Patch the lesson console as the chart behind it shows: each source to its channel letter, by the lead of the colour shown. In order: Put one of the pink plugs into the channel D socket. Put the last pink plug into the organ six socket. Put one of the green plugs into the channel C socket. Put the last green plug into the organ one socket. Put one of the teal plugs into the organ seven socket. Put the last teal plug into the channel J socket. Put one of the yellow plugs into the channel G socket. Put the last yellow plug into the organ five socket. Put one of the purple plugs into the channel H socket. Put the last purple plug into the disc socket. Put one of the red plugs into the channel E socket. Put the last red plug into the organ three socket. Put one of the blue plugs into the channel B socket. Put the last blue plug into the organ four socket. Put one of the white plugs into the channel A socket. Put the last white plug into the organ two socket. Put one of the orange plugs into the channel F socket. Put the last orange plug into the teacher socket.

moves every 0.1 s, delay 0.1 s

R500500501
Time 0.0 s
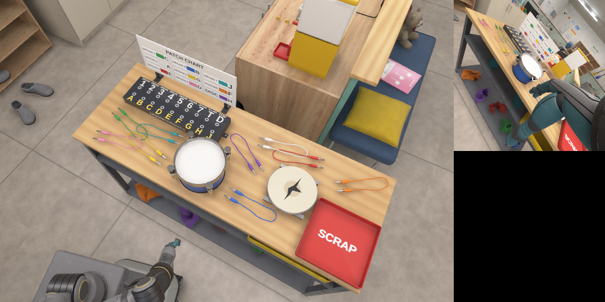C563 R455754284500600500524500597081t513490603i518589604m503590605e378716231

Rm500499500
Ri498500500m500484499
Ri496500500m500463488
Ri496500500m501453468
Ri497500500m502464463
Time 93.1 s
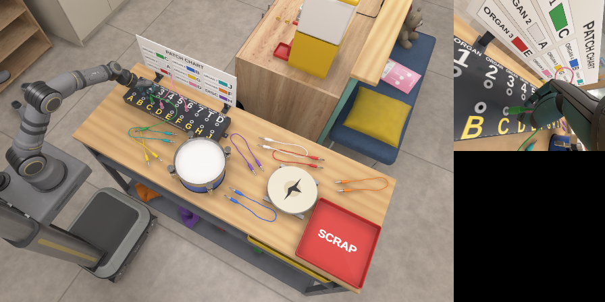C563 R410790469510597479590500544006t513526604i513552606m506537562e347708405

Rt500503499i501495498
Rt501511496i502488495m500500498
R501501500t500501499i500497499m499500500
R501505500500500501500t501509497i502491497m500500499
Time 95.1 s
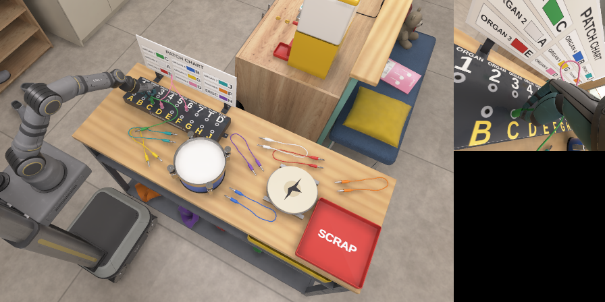C563 R410795469505600492590499544000t511530604i514545604m505537556e349708403

R501496497t501493501i499509501
R501493498t500492501i499511501m500500502
R500487500t500493500i499510500m500500502
R500480500t500496500i500505500m500500502
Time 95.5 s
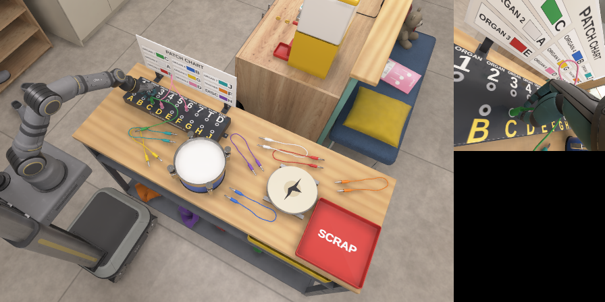C563 R410794469504600491590500544007t513526605i513552605m505537558e348707402

R500474500m500500502
R501469500m500500502e498492488
R501472500
R501482500
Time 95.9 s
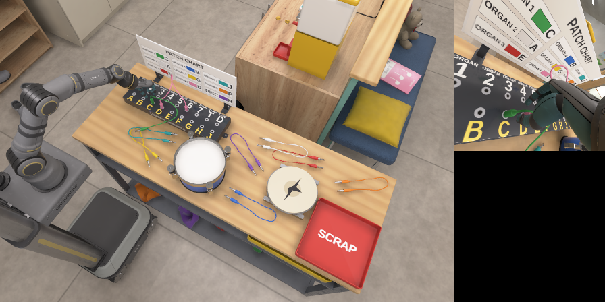C563 R410786469504599491590500544013t513522605i513558605m505537561e347705400

Rm500500501
hold
hold
hold
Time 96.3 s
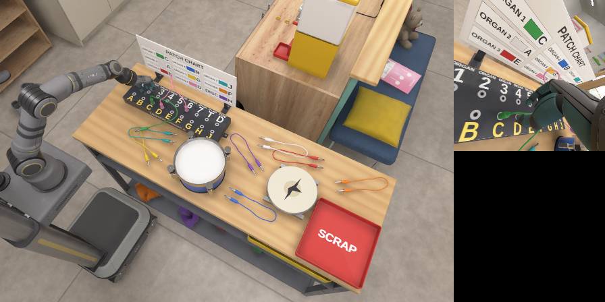C563 R410782469504600491590500544013t513521605i513558605m505537562e347704398

R491497495
R481494490
R468491484
R461487481500499500500
R461481480501497501500
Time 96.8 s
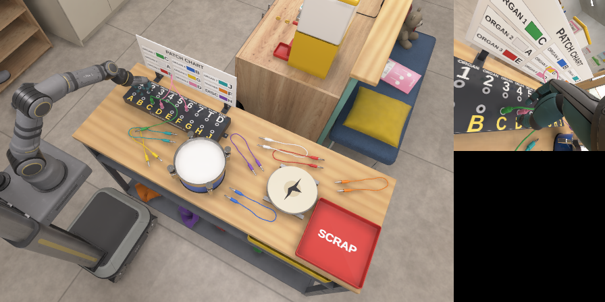C563 R406780466504600491590500544013t513521605i513558605m505537562e344701396

R465473481502494501500
R476462484504490503500
R486451488505485504500
R496443491506481505500
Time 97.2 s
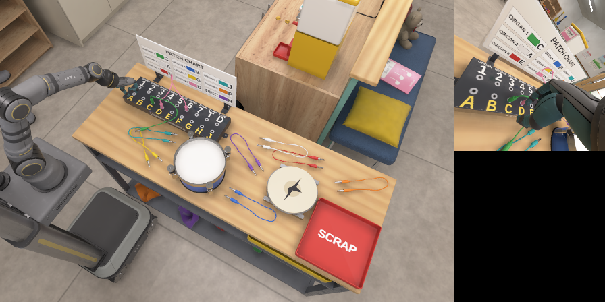C563 R394772460504600494587500549013t513521605i513558605m505537562e333693387

R502438494507479506500
R507438494507477506500
R512442492507477507500
R519452486507476507500
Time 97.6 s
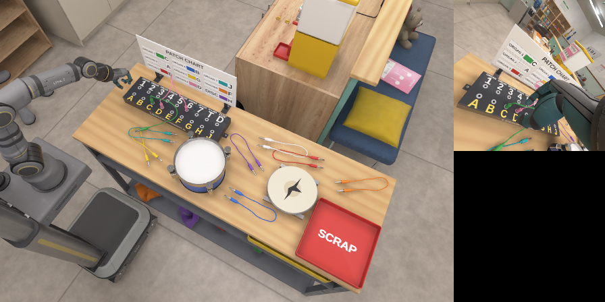C563 R393754458499600501575501566013t513521605i513558605m505537562e326691380

R527464480507476508500
R535481473507476508500
R539497470506476508500
R536515472505476508500
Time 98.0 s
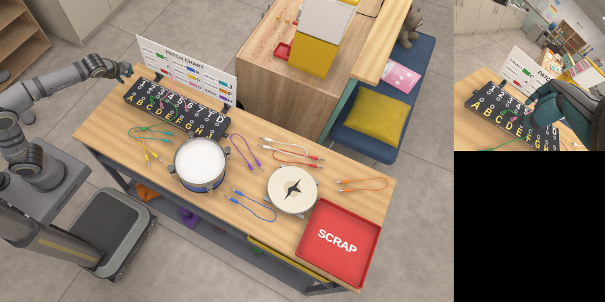C563 R400740452489599506556501583013t513521605i513558605m505537562e331691378

R530530477505476509500
R520546485504477509500
R513556492503477509500
R507563496502477509500e549534499
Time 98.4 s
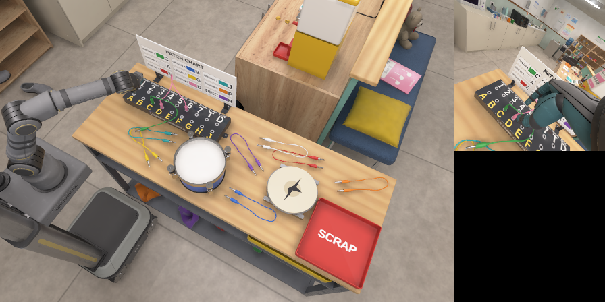C563 R410748444478597507532500595013t513521605i513558605m505537562e347697377

R505566498502477510500
R505567498501477510500
R504567499501477510500
R504567499500478509500
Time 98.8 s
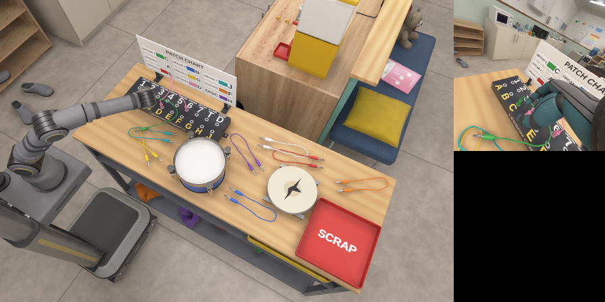C563 R412768443466594502506500600013t513521605i513558605m505537562e363709378

R503566500499479509500
R503562499498481507500
R502557500498485506500
R501546499499489504500
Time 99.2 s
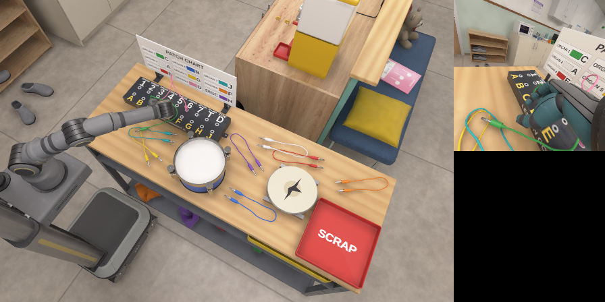C563 R413789442457590492482500598013t513521605i513558605m505537562e375728384

R500535500
R500521500500497501500
hold
hold
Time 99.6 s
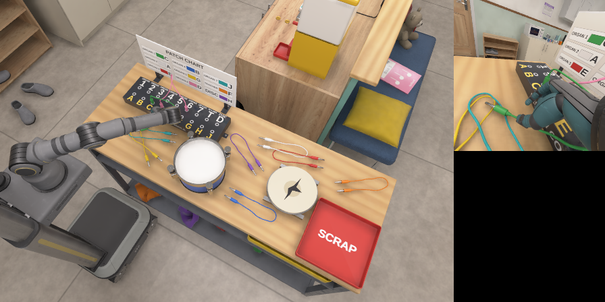C563 R413802442455588487473500596013t513521605i513558605m505537562e378741388

hold
hold
R493502498501500497500
R484505496502500494500
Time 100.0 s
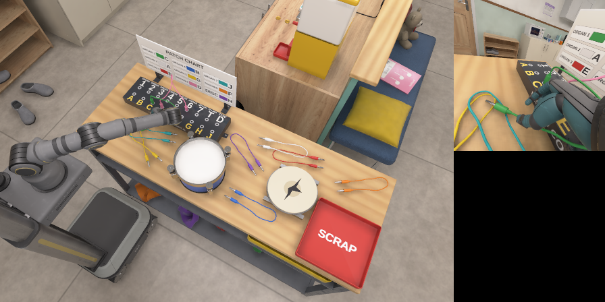C563 R413803442455588487472500596013t513521605i513558605m505537562e378742388

R476507492502501491500
R472509491503501490500
R476512492502501491500
R483514494501500494500
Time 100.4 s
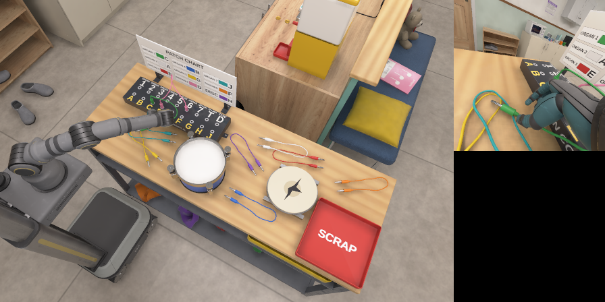C563 R408806440462592489473500596013t513521605i513558605m505537562e376730383

R491515497
R496513499
R499510500
hold
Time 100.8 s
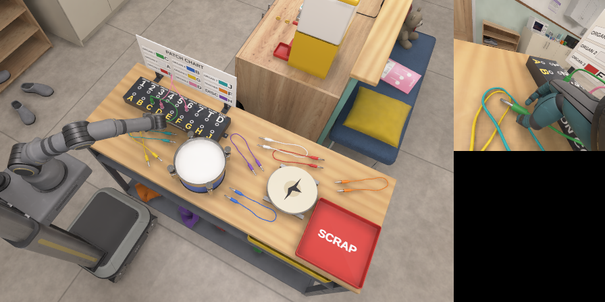C563 R404810438467594490473500596013t513521605i513558605m505537562e374727380

hold
hold
Rt500503500i499498500
Rt500505500i500496500
Rt500505500i500495500
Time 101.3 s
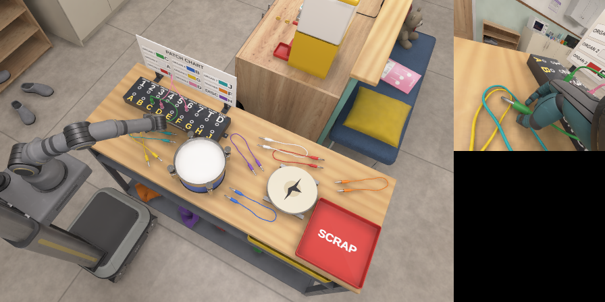C563 R404812438467594490473500596013t513522605i513557605m505537562e375727380

Rt500505500i500495500
Rt500505500i500495500
Rt500505500i500495500
Rt500501499i500498499
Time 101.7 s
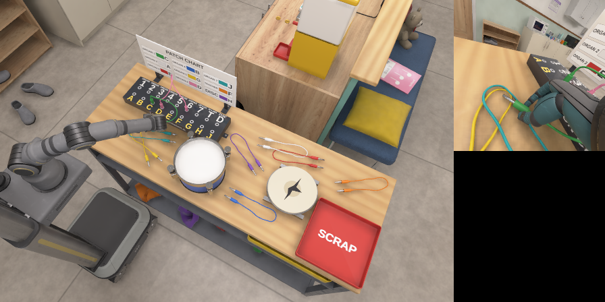C563 R404812438467594490473500596004t513527605i513552606m505537562e375727380

Rt501510496i502489496m500500499
Rt502520491i504480491m500500497
Rt503526488i505476488
Rm500500497
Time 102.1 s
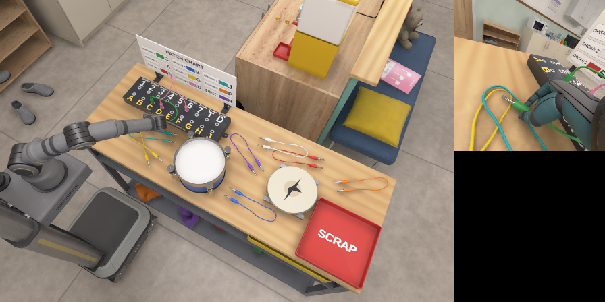C563 R404812438467594490473500596002t513529604i513550605m505537561e375727380

Ri505476488m500500497
hold
Rm500500497
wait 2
R500491500501501499500m500500498
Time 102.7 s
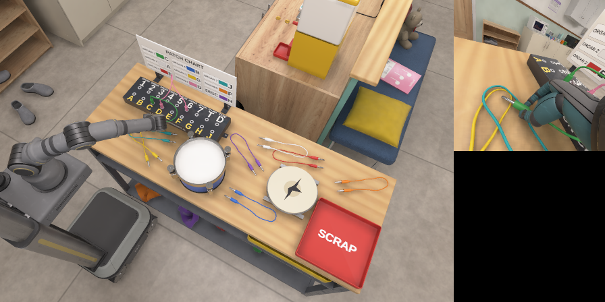C563 R404812438467594490473500596001t513530604i513550605m506537556e375727380

R499481501501501498500
R499467502501502495500
R498456503502503492500m500501498
R497447504503504487500
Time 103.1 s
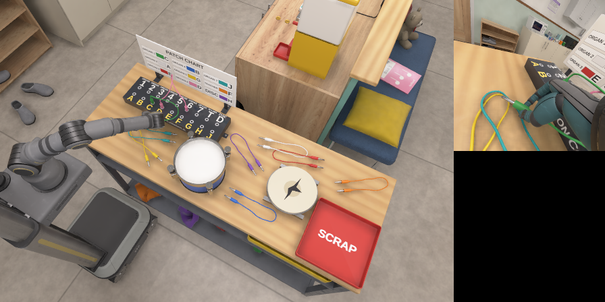C563 R403805439470595492474500597001t513530604i513550605m506537554e373724379

R496441505504506484500
R495437507504507481500
R495436508504508479500
R495436508504508478500
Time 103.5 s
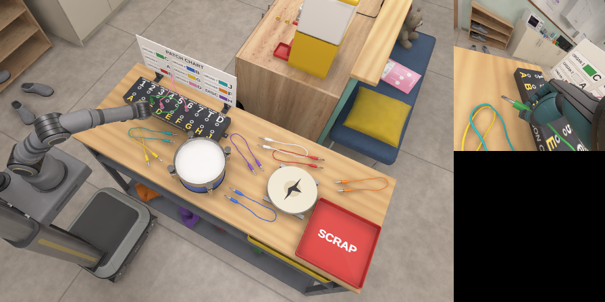C563 R403786441487599497481500598001t513530604i513550605m506538553e362709376

R494437509503508477500
R493441512503508477500
R493446517502508477500
R491458526502508478500
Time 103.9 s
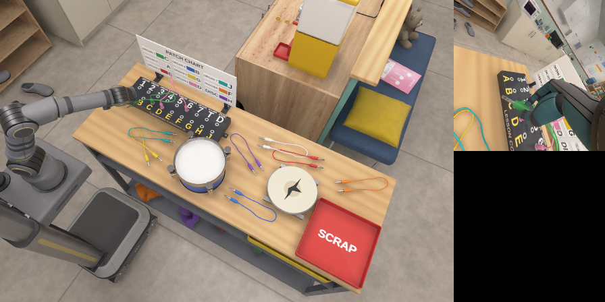C563 R402766444513599501490500599001t513530604i513550605m506538553e343696375

R490469536501508478500
R487482547500509478500
R486491555500509477500
R485497559500508477500
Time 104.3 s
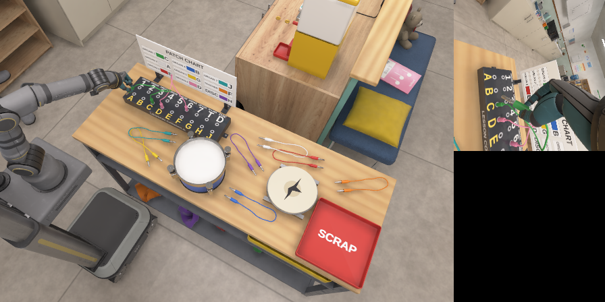C563 R399757455537593499500501600001t513530604i513550605m506538553e331691377

R484499559500507478500
R484504558500506479500
R485508556499506479500
R487519550498507478500
